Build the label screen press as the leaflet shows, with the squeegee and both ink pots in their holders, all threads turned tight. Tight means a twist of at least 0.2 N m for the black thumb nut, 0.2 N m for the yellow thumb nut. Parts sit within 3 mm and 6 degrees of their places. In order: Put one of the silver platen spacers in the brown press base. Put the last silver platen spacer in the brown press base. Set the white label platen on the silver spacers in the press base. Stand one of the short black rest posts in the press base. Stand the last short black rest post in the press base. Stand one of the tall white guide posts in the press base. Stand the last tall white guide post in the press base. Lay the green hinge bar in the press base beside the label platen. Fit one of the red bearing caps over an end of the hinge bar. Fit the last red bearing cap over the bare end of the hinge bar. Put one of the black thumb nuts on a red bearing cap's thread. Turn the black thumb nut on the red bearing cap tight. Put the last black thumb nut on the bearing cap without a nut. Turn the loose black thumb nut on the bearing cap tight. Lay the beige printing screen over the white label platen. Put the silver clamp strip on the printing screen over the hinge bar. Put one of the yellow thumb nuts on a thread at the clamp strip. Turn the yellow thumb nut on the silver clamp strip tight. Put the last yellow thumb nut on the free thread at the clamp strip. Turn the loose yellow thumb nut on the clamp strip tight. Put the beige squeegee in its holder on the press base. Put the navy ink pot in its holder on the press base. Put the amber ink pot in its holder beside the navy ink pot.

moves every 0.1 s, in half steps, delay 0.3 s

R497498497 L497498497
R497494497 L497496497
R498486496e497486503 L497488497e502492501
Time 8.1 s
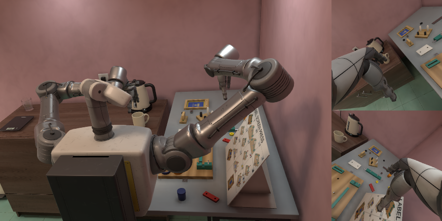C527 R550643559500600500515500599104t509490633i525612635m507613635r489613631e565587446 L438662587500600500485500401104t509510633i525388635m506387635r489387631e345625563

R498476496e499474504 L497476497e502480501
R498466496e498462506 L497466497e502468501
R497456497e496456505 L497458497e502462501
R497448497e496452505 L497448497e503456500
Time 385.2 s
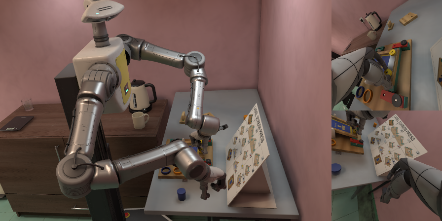C527 R518694449500600500577500564017t516527622i517575623m507547580r489543571e415632414 L518713543500600500537500407008t517466621i519432624m507451568r489454560e520616590

Lt500489497i501512495
Lt500494499i501508497
Lt500496499i501507497
Lt500496499i501505498
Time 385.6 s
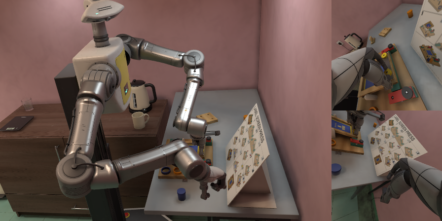C527 R518694449500600500577500564017t516527622i517575623m507547580r489543571e416632414 L518713543500600501499501400008t517466621i519431624m507451568r489454560e519614588

L499498502498494499500t500499499i500502499e498498493
L499496502498482499500t500500499i500501500
L499494502500446500500t500501500i500500499
L500490503500410500500i500500499
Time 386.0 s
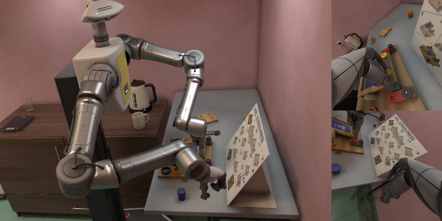C527 R518694449500600500577500564017t516527622i517575623m507547580r489543571e415632414 L518713543500600501500501400009t517466622i518430624m507451568r489454560e519614588

L500492503498394499500t500501500i500500499e506520531
L500496503498390499500t500503500i500497500e509518543
L499498504497388500500t499504500m500501505r500502505
L499498504497388500500t499504501m500501506r500503507e515514571
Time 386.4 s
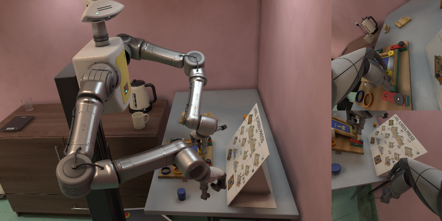C527 R518694449500600500577500564017t516527622i517575623m507547580r489543571e416632414 L519711543501600501547500412011t517467621i518429623m507451568r489454560e520616591

L499498504497388500500m500500506r500503507
L499498504497388500500m500500507r500501506e512506594
L496498505497390500500
L496498505497390500500m500501504r500499503e504490601
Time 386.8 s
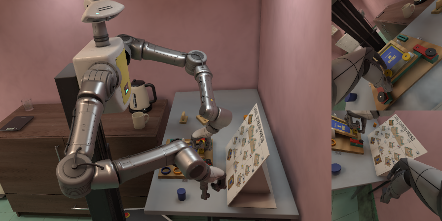C527 R518694449500600500577500564017t516527622i517575623m507547580r489543571e415632414 L519711543502600501597499476016t516472622i518426624m507453573r489456566e522619604

L496498505496396499500m500500502
L496498505497402497500
L495498503497418497500e505458542
L496498502496436499500
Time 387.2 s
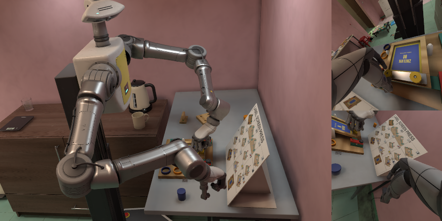C527 R518694449500600500577500564017t516527622i517575623m507547580r489543571e415632414 L519711543501600502583498556016t516472622i518426624m507453579r489457571e524618625

L497498503496446499500e491508539
L497498503497448500500
L496498505496438499500
L498498509497422497500
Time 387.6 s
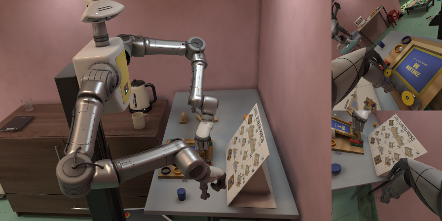C527 R518694449500600500577500564017t516527622i517575623m507547580r489543571e415632414 L520711543501600502539498592016t516472622i518426624m507453580r489456571e525610635

L497498507498406496500
L495498503498394496500
L493498499497388495500
L493500499498388496500e403632448
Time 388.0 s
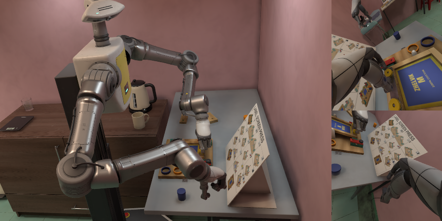C527 R518694449500600500577500564017t516527622i517575623m507547580r489543571e415632414 L520711544499600502488498599016t516472622i518426624m507453580r489456571e515631651

L493502499501388496500
L494502501501388496500e422592396
L496502499501388496500
L497504497501396496500e437552380
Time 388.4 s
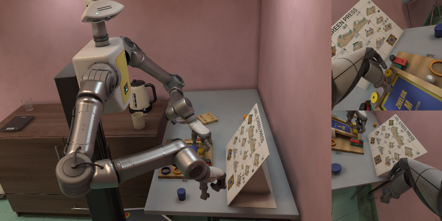C527 R518694449500600500577500564017t516527622i517575623m507547580r489543571e415632414 L519711544499600500419499558016t516472622i518426624m507453580r489456571e493663650

L494502498503434497500
L494500501
L499498504503496497500
L499498504
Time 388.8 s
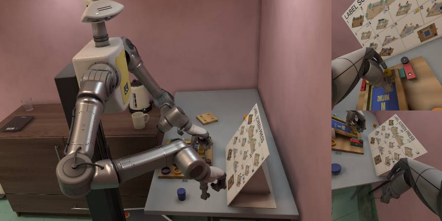C527 R518694449500600500577500564017t516527622i517575623m507547580r489543571e416632414 L518713543499600499401499484016t516472622i518426624m507453580r489456571e476680627

hold
hold
hold
L497498500
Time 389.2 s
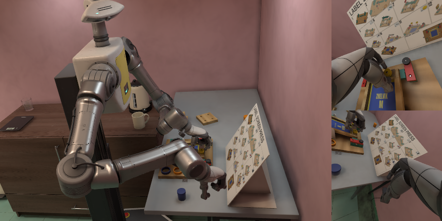C527 R518694449500600499577500564017t516527622i517575623m507547580r489543571e416632414 L519713544501600500402501480016t516472622i518426624m507453580r489456571e475681623

L497498500
hold
hold
hold
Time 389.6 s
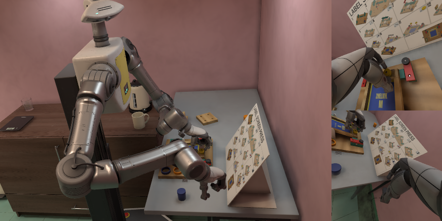C527 R518694449500600500577500564017t516527622i517575623m507547580r489543571e416632414 L518713543501600501402501480016t516472622i518426624m507453580r489456571e475681623

Lt501496500i500504500
L499498502t501495500i500505500
Lt501495500i500502500
Lt501495500i500499500
Lt500499500i500502500
Lt500495498i501508497m500500499r500500499
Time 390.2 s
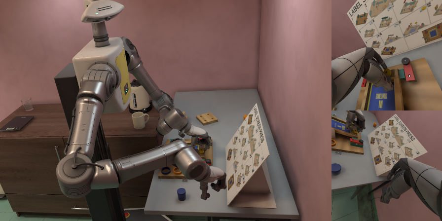C527 R518694449500600500577500564017t516527622i517575623m507547580r489543571e416632414 L518713543501600501402501480012t517469622i518428624m507453580r489456571e475681623

Lt501490497i503514495m500500496r500500497
Lt501488496i503514494
L496498502500512500500t500493498i501508497m500500497r500500497
L496498502499534502500t500495499i500506498m500500497r500500497
L499498504499562502500t500495499m500500497r500500497e539472570
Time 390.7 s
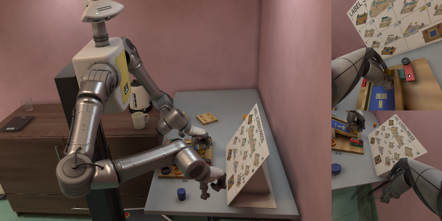C527 R518694449500600500577500564017t516527622i517575623m507547580r489543571e416632414 L518713543501600501402501480009t517467622i518430624m507453578r489456570e475681623

L499496507499588502500t500494498i501508497m500500497r500500497
L501496506499604502500t501492497i502510496m500500497r500499497e570430608
L501498506499610502500t501491497i502511495m500500497r500499497
L502496504499610502500t500490497i502512495m500500497r500499497e586394582
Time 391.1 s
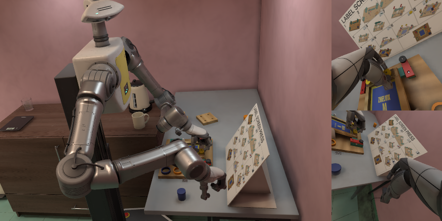C527 R518694449500600500577500564017t516527622i517575623m507547580r489543571e416632414 L518713543500600501400500505009t517466622i518430624m507453574r489456566e479678631

L502496504497610503500t500488496i502514494m500499497
L505496504497610503500t501488496r500499498
L505498504497608503500t501488496e612330485
L503498503497596503500t501488496r500499499
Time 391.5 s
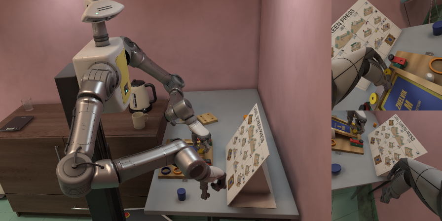C527 R518694449500600500577500564017t516527622i517575623m507547580r489543571e416632414 L519713544501600502435499576008t517465621i518430623m507452570r489455562e495660651

L502496501497576503500t501488496
L499496502499560502500t501488496
L497498503500544500500t500488496
L496498502503538500500t500488497e518442433
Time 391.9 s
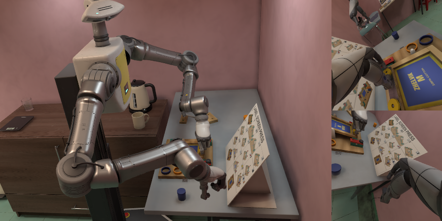C527 R518694449500600499577500564017t516527622i517575623m507547580r489543571e415632414 L519713544501600501508499600008t517465621i518431623m507451568r489454560e518627649

L496496502503548500500t500488497
L493496502502566501500t500488497
L496498502500586503500t501488496e490566464
L496498499500600503500t501488496
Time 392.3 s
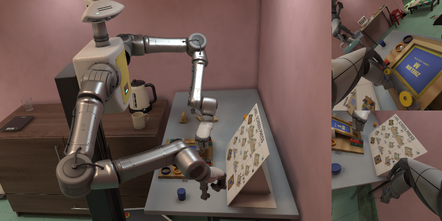C527 R518694449500600500577500564017t516527622i517575623m507547580r489543571e415632414 L520713543501600500543500590008t517465621i518430623m507451568r489454560e527604631

L497498497502606501500t501489496
L496498499502608501500t500488496e491520393
L497498500502610501500t500488496
L497500500501610498500t500488496e484500392
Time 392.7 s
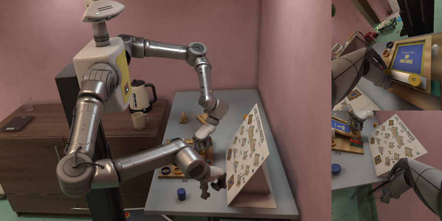C527 R519694449500600499577501564017t516527622i517575623m507547580r489543571e415632414 L519713543500600499587500549008t517465622i518431623m507451568r489454560e525616624

L496500502503610497500t500488496
L496500502503610497500t500488496e481490415
L496498502501610498500t500488496
L497498503500612497500t500488496e488480444
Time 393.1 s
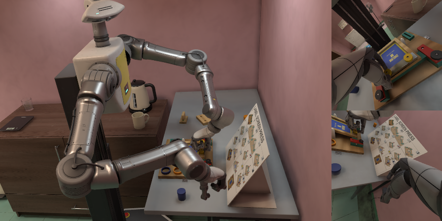C527 R518694449500600500577500564017t516527622i517575623m507547580r489543571e415632414 L519713543499600499595501469008t517465621i518431623m507451568r489454560e523618604

L497500503500610497500t500488496
L497500503501592496500t500488496
L499500502500550497500t500488496
L499500502501516498500t500488496
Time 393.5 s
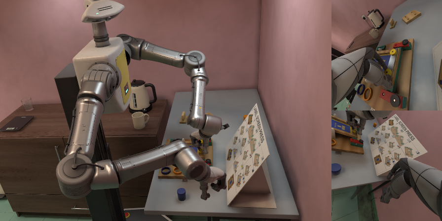C527 R518694449500600500577500564017t516527622i517575623m507547580r489543571e415632414 L519713543499600499541500409008t517465621i518431623m507451568r489454560e520615590

Lt500488497
Lt500488497
L499498502498500499500t500488497
Lt500490497i502512495
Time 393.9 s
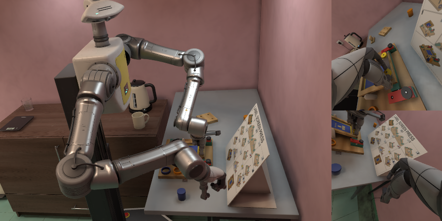C527 R518694449500600500577500564017t516527622i517575623m507547580r489543571e416632414 L518713543499600500500500400008t517465621i518431623m507451568r489454560e519612587

L499498502500496500500t500496499i501505498
L499498502500488500500t500501500i500499500
L499494502500454500500e499508504
L499490502500412500500t500501500
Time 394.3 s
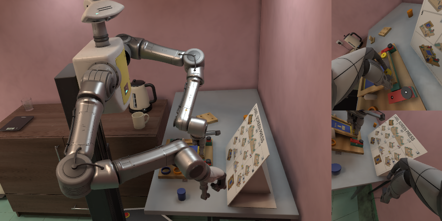C527 R518694449500600500577500564017t516527622i517575623m507547580r489543571e416632414 L519713543500600500499500400008t517465622i518431623m507451568r489454560e519612587

L499492502500392500500i500500499e505522529
L500496503500388500500t500502500i500498500e508520545
L500498503500386500500t499504500i499497500m500501502r500501502
L501500506499386502500t499504500m500501506r500502505e515514571
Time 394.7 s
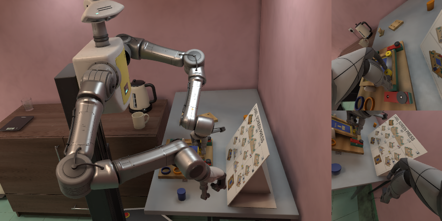C527 R518694449500600500577500564017t516527622i517575623m507547580r489543571e416632414 L519712543500600500535500406010t517467622i518429624m507451568r489454560e520614589

L501498506497386500500i500499500m500500506r500501506
L499496504497386500500t500502500m500500507r500501506e515502597
L496498505499386502500m500500506r500501506
L495498503497386500500e507486600
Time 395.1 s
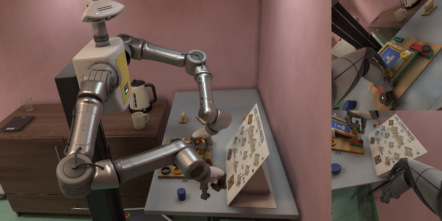C527 R518694449500600500577500564017t516527622i517575623m507547580r489543571e415632414 L519712543500600501594500465014t516470622i517426623m507453571r489455562e522617602

L496496505498394499500m500500503
L496496505498402499500r500500501e506452559
L496500502496420499500
L497502503496440499500
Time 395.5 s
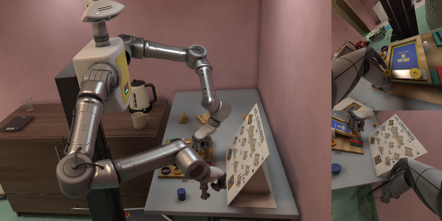C527 R518694449500600500577500564017t516527622i517575623m507547580r489543571e415632414 L519712543500600501588499547016t516472622i518426623m507453579r489456570e525615623

L499504504497454500500e502478507
L495504503497464500500
L493504505497474500500
L498502506
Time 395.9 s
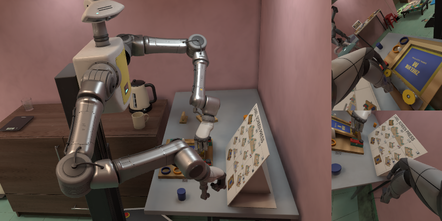C527 R518694449500600500577500564017t516527622i517575623m507547580r489543571e415632414 L519712543500600501545499589016t516472622i518426624m507453580r489456571e527603630

hold
hold
hold
hold
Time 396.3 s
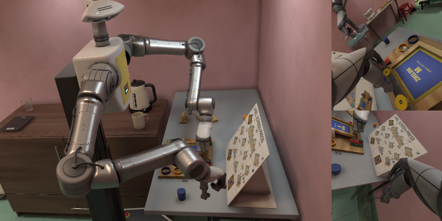C527 R518694449500600499577500564017t516527622i517575623m507547580r489543571e415632414 L519713544499600500527500596016t516472622i518426624m507453580r489456571e525610638

hold
L495500506
hold
hold
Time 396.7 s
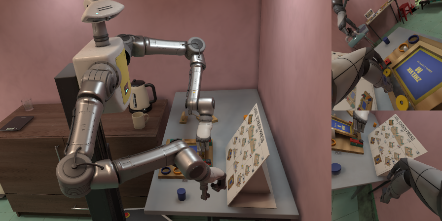C527 R518694449500600500577500564017t516527622i517575623m507547580r489543571e415632414 L519713543499600500527500596016t516472622i518426624m507453580r489456571e525611638

hold
Lt500497500i500503500
Lt501493500i501507500
Li500505500
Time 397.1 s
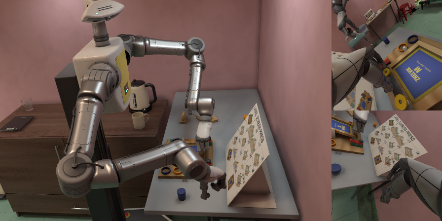C527 R518694449500600499577500564017t516527622i517575623m507547580r489543571e415632414 L519713544499600500527500596016t516472622i518426623m507453580r489456571e525611638

Li500499500
Li500503499
Lt500493498i501509497m500500497r500500498
Lt501488496i503515494r500500497
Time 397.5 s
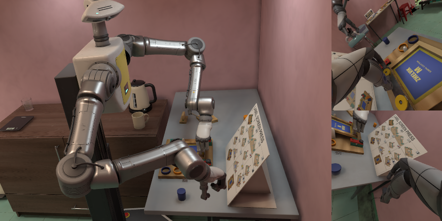C527 R518694449500600500577500564017t516527622i517575623m507547580r489543571e415632414 L519713544499600500527500596010t517467622i518429624m507453580r489456571e525611638

Lt501487495i503516493m500500496r500500497
L495498503500508500500t501487496m500500497r500500497
L493496502500522500500t501487496m500500497r500500497e520430431
L497496500500528497500t501487496m500500497r500500497
L497496500501534496500t501487496m500500497r500499497
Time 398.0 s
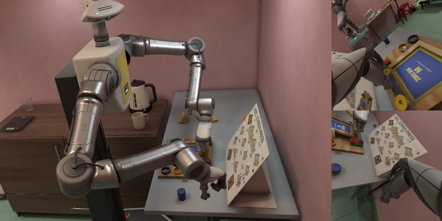C527 R518694449500600500577500564017t516527622i517575623m507547580r489543571e415632414 L519713544499600500528500596008t517466622i518430623m507453576r489456568e525611638

L494494501501552498500t501487496m500500497r500499497
L495494503502570501500t501487495m500500497r500499497e488580508
L495496503500590503500t501486495i502514495m500500497
L496496499502606501500t501486495m500499497r500499498e491550428
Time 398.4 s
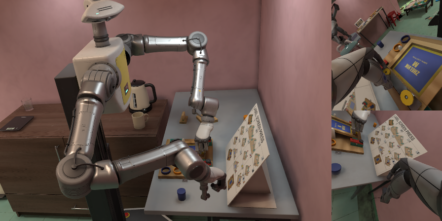C527 R518694449500600500577500564017t516527622i517575623m507547580r489543571e415632414 L519713543502600501550499587008t517466622i518431623m507452572r489456564e527601627

L496496499500612500500t501486495e493528400
L496496499501612498500t501486495i503514494r500498499
L497496500503614500500t501486495e485508385
L497496500503614500500t501486495
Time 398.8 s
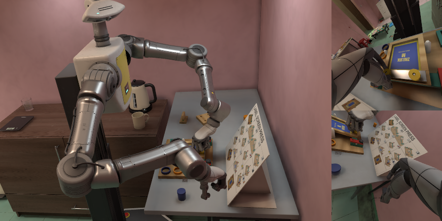C527 R519694449500600499577501564017t516527622i517575623m507547580r489543571e415632414 L519713543501600499594500534008t517466622i518431624m507452568r489455561e525616622

L497496500503614497500t501486495e480492407
L496496502501614496500t501486495
L496496502501614496500t501486495e486480435
L496498502503600497500t501485495
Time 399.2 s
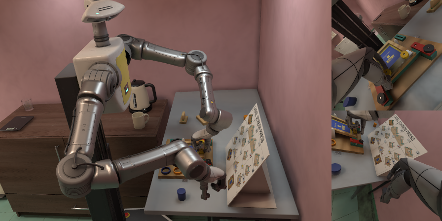C527 R518694449500600500577500564017t516527622i517575623m507547580r489543571e415632414 L519713543499600499587500451008t517466622i519432624m507451568r489453560e522618601

L496498502503558497500t501485495
Lt501485495
Lt501486495
Lt501485495
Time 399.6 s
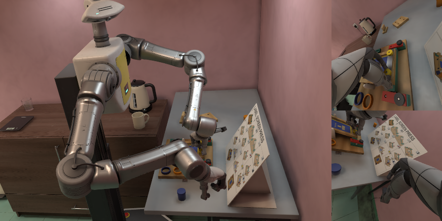C527 R518694449500600500577500564017t516527622i517575623m507547580r489543571e415632414 L518713543499600500529500404008t517466622i519432624m507451568r489453560e519614589

L499496502498498499500t501490497i501509496
L499496502498494499500t500498499i500502499
L499494502498478499500t500501500i500499500
L499490502498442499500e504506514
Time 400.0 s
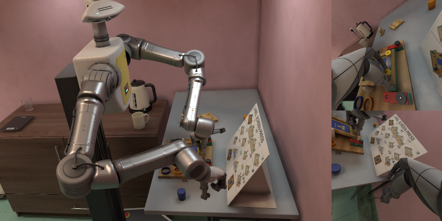C527 R518694449500600500577500564017t516527622i517575623m507547580r489543571e415632414 L518713543500600501526501403008t517466622i519432624m507451568r489453560e519614588

L499490502498412499500t500501500e507510529
L500494503498400499500t500501500i500499500e511516544
L500498503498398499500t500504500i500496500
L500498503499398502500t499504500i499496500m500501504r500502504e513512567
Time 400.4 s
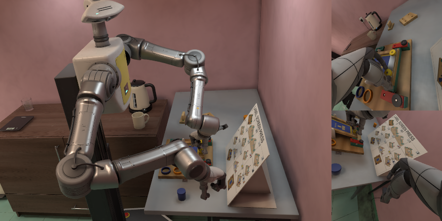C527 R518694449500600500577500564017t516527622i517575623m507547580r489543571e415632414 L518712543500600500554500416011t517468622i519430624m507451568r489453560e520614590

L499498504499398502500m500502508r500503507
L499498504498398499500i499499500m500502508r500503507e514500585
L499498504498398499500m499500507r500501506
L498500506497398500500r500500504e506490595
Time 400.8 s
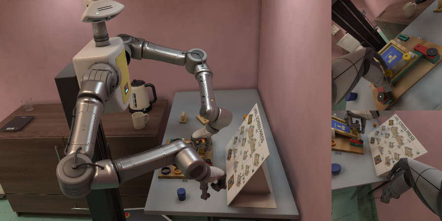C527 R518694449500600500577500564017t516527622i517575623m507547580r489543571e415632414 L519712543501600500597500477016t516471622i519426624m507452570r489454563e523617602

L498502506497400500500m500499503r500500503
L499506504496406499500e504468562
L499506504496422499500m500500501
L497502503497458500500
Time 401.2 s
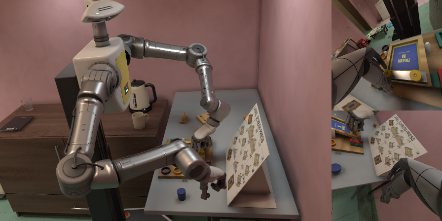C527 R518694449500600500577500564017t516527622i517575623m507547580r489543571e415632414 L519712543501600501586499550016t516472622i518426624m506453579r489456570e525615621

hold
L499500502498498499500
hold
L497498503i499500500
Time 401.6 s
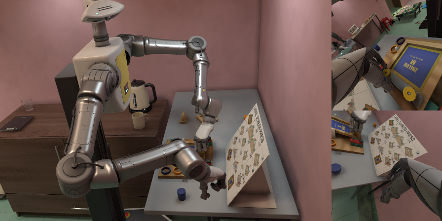C527 R518694449500600500577500564017t516527622i517575623m507547580r489543571e415632414 L519713544500600501556499583017t516472622i518426624m507453580r489456571e526608630

hold
Lt501497500i500503500
Lt501495500i501505500
Lt501495500i501505500
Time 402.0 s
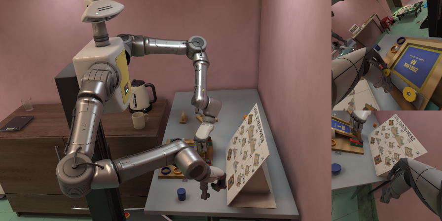C527 R518694449500600500577500564017t516527622i517575623m507547580r489543571e415632414 L519713544500600500556500583017t516472622i517426624m507453580r489456571e526607630

Lt501495500i501505500
Lt500498499i500502499
Lt501488496i502512495m500500498r500500498
Lt502478491i504521489m500500496r500500497
Lt503473488i505526485r500500497
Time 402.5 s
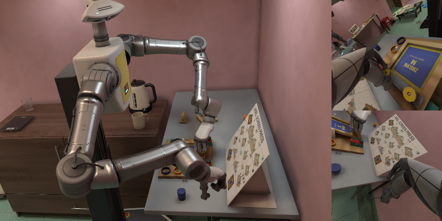C527 R518694449500600500577500564017t516527622i517575623m507547580r489543571e415632414 L519713543500600500556500583010t517468623i518430624m507453580r489456571e526607630

L497498503500506500500t503474489m500500497r500500497
L495498503500528500500t503473489i503526486m500500497r500500497
L495496503500546500500t503473489m500500497r500500497
L496496502499552502500t503473488i505525486m500500497r500500497e494536475
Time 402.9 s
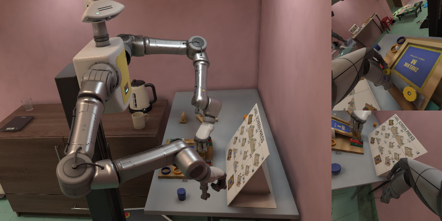C527 R518694449500600500577500564017t516527622i517575623m507547580r489543571e415632414 L519713543501600500556500583007t517466622i520432623m507453576r489456568e526607630

L496498502499554502500t503472488m500500497r500499497
L496498502500554500500t503472488m500500497r500499497
L496498502500554500500t503472488m500500497
L496498502500554500500t503472488m500499497r500499498e498510442
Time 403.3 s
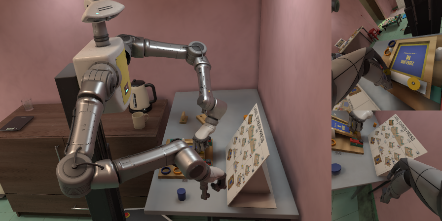C527 R518694449500600500577500564017t516527622i517575623m507547580r489543571e415632414 L519713543500600500580500560007t517466622i518432623m507453572r489456564e525614628

L497498500502552501500t503472488
L497498500502552501500t503472488r500499499
L496498502500554500500t503472488r499499499
L496498502500554500500t503472488e492504443
